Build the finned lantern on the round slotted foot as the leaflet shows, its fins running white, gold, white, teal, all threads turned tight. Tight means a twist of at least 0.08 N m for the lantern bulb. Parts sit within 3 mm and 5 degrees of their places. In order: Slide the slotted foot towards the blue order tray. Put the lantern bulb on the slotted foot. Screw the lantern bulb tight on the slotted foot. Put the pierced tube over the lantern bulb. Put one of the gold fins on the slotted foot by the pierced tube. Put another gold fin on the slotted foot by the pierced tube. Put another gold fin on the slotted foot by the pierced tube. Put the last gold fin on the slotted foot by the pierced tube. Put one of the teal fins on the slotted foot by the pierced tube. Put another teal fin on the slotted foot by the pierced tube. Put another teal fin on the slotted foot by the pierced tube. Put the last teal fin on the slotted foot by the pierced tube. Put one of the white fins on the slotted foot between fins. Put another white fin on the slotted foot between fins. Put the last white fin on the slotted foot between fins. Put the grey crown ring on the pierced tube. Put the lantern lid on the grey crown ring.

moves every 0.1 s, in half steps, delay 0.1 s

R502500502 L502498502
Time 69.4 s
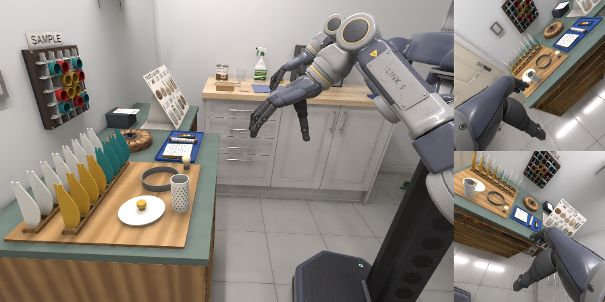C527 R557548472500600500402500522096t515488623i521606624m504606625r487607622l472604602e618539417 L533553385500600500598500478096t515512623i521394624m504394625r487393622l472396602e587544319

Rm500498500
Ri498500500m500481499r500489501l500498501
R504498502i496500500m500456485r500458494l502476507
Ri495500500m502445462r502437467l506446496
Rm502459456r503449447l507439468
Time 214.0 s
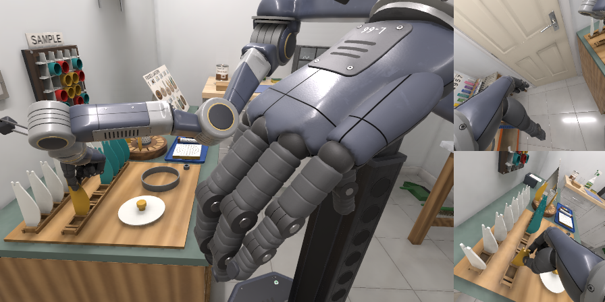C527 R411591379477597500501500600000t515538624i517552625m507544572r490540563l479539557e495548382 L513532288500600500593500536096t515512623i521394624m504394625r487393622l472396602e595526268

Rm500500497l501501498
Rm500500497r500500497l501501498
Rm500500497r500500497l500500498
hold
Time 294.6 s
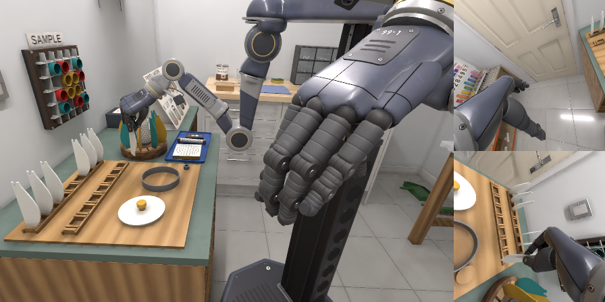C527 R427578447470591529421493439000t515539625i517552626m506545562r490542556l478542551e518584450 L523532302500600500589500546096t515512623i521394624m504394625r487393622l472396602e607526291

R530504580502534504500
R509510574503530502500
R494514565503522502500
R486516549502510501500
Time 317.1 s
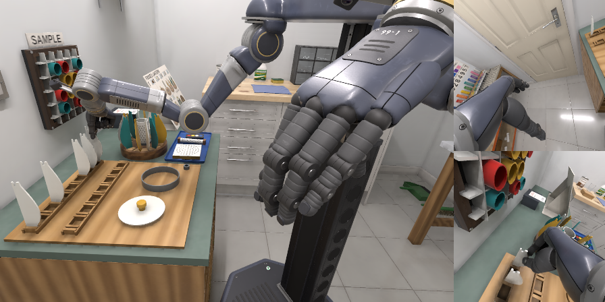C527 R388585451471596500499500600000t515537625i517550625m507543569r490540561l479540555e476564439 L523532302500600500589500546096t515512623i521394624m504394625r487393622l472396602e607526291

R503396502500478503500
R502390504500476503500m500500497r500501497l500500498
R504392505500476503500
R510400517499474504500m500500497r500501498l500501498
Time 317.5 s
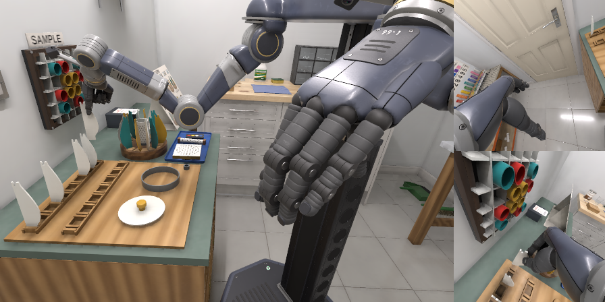C527 R388561451470595495481499598000t515537625i517550625m507543565r490541558l479540553e471559440 L523532302500600500589500546096t515512623i521394624m504394625r487393622l472396602e607526291

R521412536499470504500e483488530
R535442563500472503500
R547472587499474504500t502512496m500502499r499501499
R554488598499474504500
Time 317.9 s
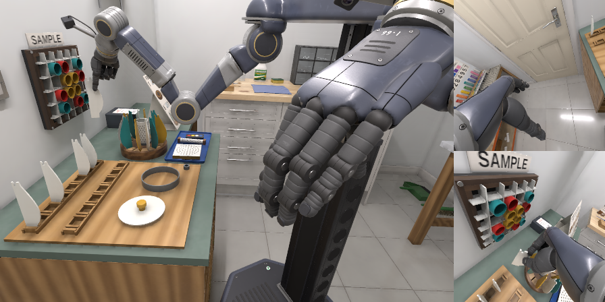C527 R394548461469594489463498593000t515537625i517550625m507543563r490541557l478541551e470559445 L523532302500600500589500546096t515512623i521394624m504394625r487393622l472396602e607526291

R554490598499474504500
R553492597499474504500
R553492597500476503500
R554490598500476503500
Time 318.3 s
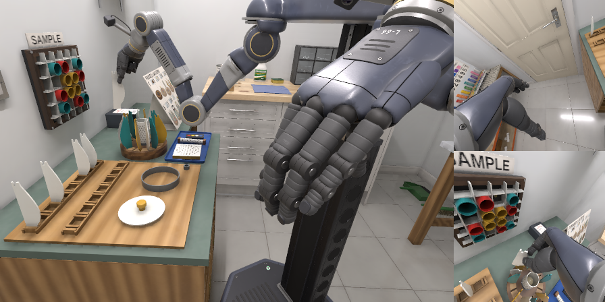C527 R407546485469593482443497582000t515537625i517550625m507545563r490542556l478541551e477565458 L523532302500600500589500546096t515512623i521394624m504394625r487393622l472396602e607526291

R554490598498474503500
R554492598498474503500
R553492597499476504500
R552500594498474503500
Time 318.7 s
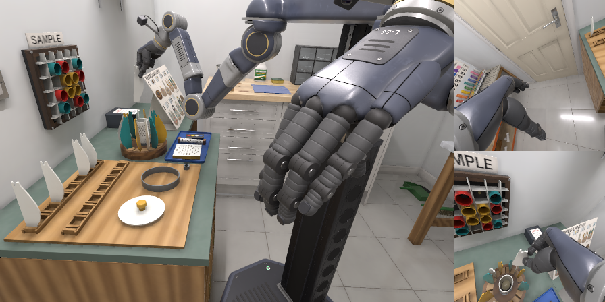C527 R419544506470592475429496570000t515537625i517550625m507545563r490542556l478541551e478564470 L523532302500600500589500546096t515512623i521394624m504394625r487393622l472396602e607526291

R549516584498470503500
R532552554499472504500t503512496i501496498r500501499
R513590520498474503500
R502606501498474503500
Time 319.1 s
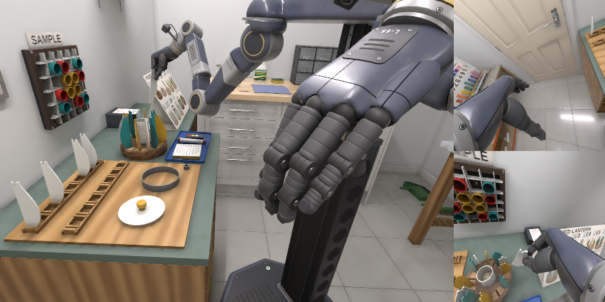C527 R426552518474591468417496555000t515537625i517550625m507545563r490542556l478541551e482564476 L523532302500600500589500546096t515512623i521394624m504394625r487393622l472396602e607526291

R499606494498474503500
R498600489498478503500
R498588483499482502500
R495558474499490502500
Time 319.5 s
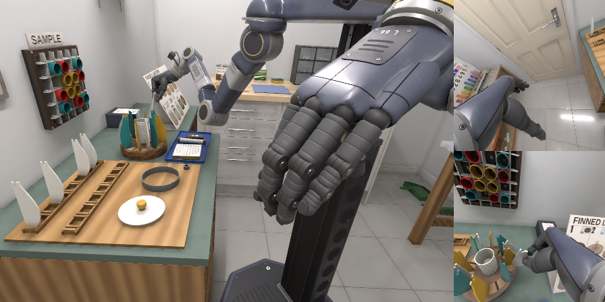C527 R425578515480590461407495537000t515537625i517550625m507545563r490543556l478541551e492573470 L523532302500600500589500546096t515512623i521394624m504394625r487393622l472396602e607526291

R493526470
R494508478500500500500
R498502489
hold
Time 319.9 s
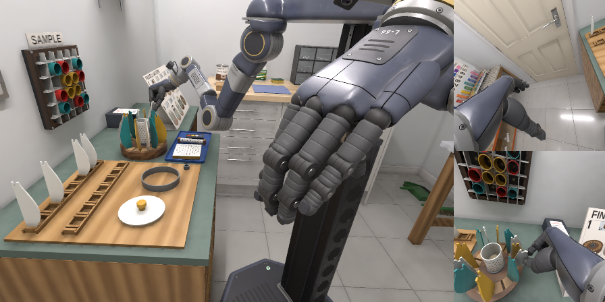C527 R424581510480590461407495536000t515537625i517550625m507545563r490543556l478541551e494575467 L523532302500600500589500546096t515512623i521394624m504394625r487393622l472396602e607526291

hold
hold
hold
hold
R500504503499498494500
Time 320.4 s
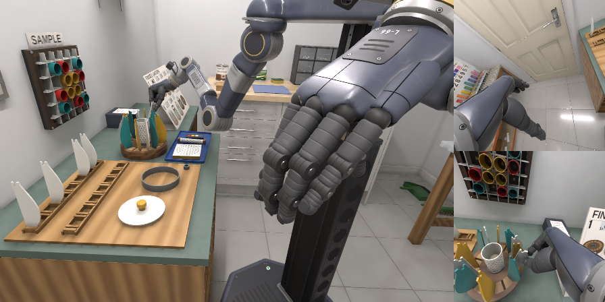C527 R424581510480590460407495536000t515537625i517550625m507545563r490543556l478541551e494575467 L523532302500600500589500546096t515512623i521394624m504394625r487393622l472396602e607526291

R499508504498496486500
R499510504498496483500
R499508504498498489500
R502508501
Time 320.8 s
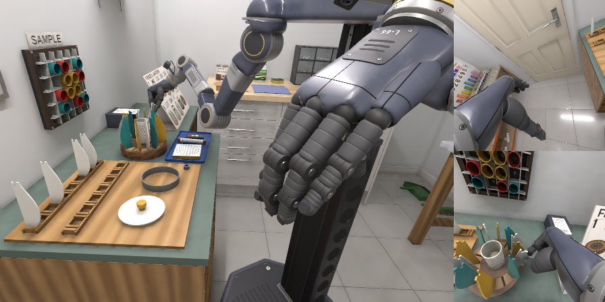C527 R424583511489590459406504533000t515537625i517550625m507545563r490543556l478541551e491573469 L523532302500600500589500546096t515512623i521394624m504394625r487393622l472396602e607526291

R502508501
R502506501500500500500
R503504502
R504502508
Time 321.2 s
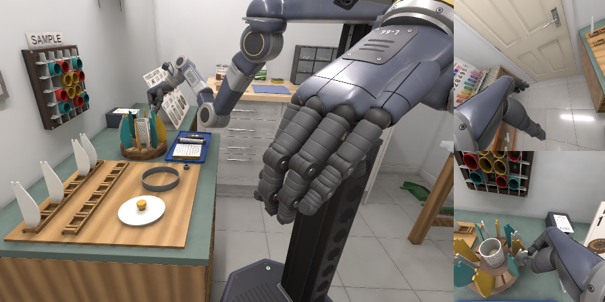C527 R424585511490591459406505533000t515537625i517550625m507545563r490543556l478541551e492573469 L523532302500600500589500546096t515512623i521394624m504394625r487393622l472396602e607526291

R503500502504500498500
R500498493510500497500
R498500489511500498500
R498502489510500497500
